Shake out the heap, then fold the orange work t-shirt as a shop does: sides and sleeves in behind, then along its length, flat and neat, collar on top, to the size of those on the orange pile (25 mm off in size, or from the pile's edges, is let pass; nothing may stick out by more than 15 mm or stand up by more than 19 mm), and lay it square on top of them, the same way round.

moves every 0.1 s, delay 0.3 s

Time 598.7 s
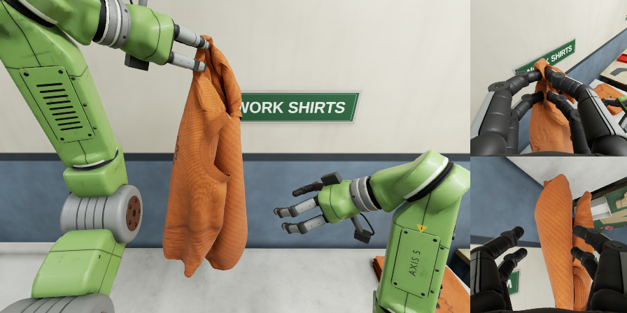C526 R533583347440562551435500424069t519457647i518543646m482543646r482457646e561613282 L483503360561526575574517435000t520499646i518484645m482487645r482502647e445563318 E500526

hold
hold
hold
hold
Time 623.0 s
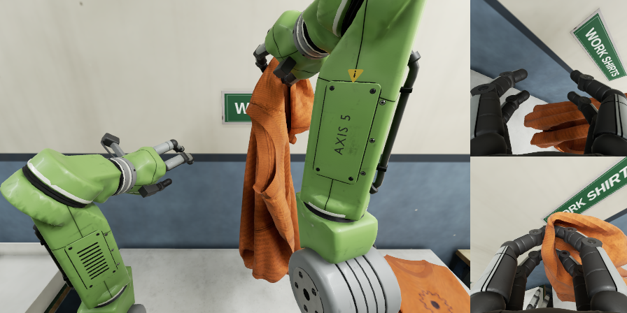C526 R518506361484526595578562496000t519496647i518511647m482505646r482495647e532566290 L463562358529537588572431505061t518538647i518462646m482462646r482538646e446615297 E500526

L501499499
hold
hold
L501499498
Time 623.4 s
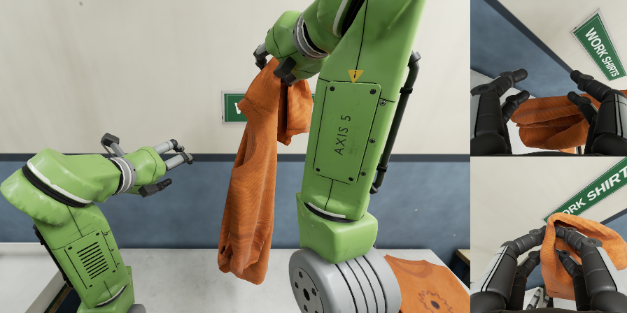C526 R518506361484526595578562496000t519496647i518511647m482505646r482495647e532566289 L463561358529537588572431505061t518538647i518462646m482462646r482538646e446615297 E500526

hold
hold
hold
R500499498501499498500 L499507491500503504500t500503500i500497500m500496500r500503500
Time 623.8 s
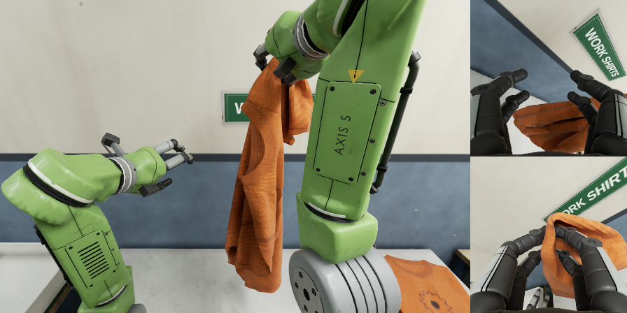C526 R518506361484526595578562496000t519496647i518511647m482505646r482495647e532566289 L464561358529537588572431505061t518538647i518462646m482462646r482538646e446615297 E500526

R499498498501498496500 L498514484501506508500t500505500i500495500m500495500r500505500
R498498498501498495500 L498518480502507510500r500504500
R497497497501499495500 L498518480502508511500
R497498498501499496500 L498518480502508511500
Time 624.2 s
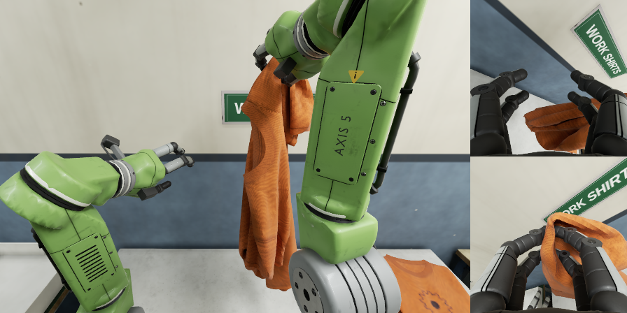C527 R518506361484526595579561497000t519496647i518511647m482505646r482495647e532566289 L463564356530538588575433503063t518540647i518461646m482460646r482540646e445615296 E500526

R498498498501499496500 L497518481502508510500
R499498499501499495500 L498518482502508510500
R499498499501499495500 L498518482501508510500
R499498498501498495500 L499518481501508510500
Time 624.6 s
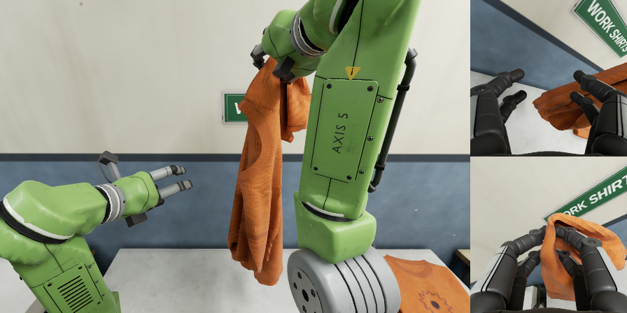C526 R517506361483526595583556499000t519496647i518511647m482505646r482495647e531565289 L462571349534540585584446492070t518543647i518457646m482458646r482543646e443622290 E500526

R499498497501498496500 L499517482501507509500
R500498497501499497500 L499511488501505506500
hold
hold
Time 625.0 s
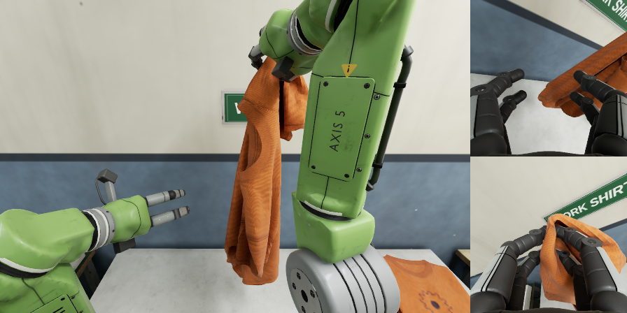C526 R516505361483526595587550502000t519496647i518511647m482505646r482495647e531565289 L462579341537543582589458481070t518543647i518457646m482458646r482543646e440628282 E500526

hold
hold
hold
hold
